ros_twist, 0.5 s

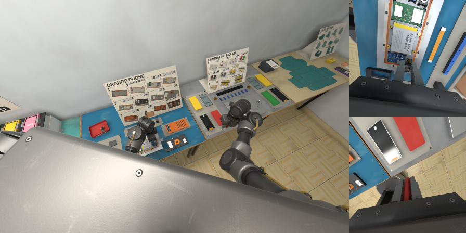R 532 -211 141, 0 0 -100, 36 -93 0, 16. L 368 248 44, 0 0 -100, 80 60 0, 17. Base. Camera 116 18 841, 50 13 -86, 26 -97 0

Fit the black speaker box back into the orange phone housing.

right_twist: {linear: {x: 0.000, y: 0.000, z: 0.000}, angular: {x: 0.00, y: 0.00, z: 0.00}}
right_gripper: {position: 0.000}
left_twist: {linear: {x: -0.072, y: -0.030, z: 0.000}, angular: {x: 0.00, y: 0.00, z: 0.00}}
left_gripper: {position: 0.000}
cmd_vel: {linear: {x: 0.000, y: 0.000}, angular: {z: 0.000}}
